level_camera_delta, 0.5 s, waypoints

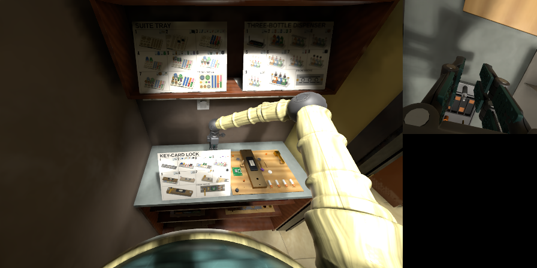R 89 757 701, 0 100 1, 5 1 -100, 26. Base. Camera 845, 0 65 76, 100 0 0

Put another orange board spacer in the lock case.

R639512495499500500500 B500500500
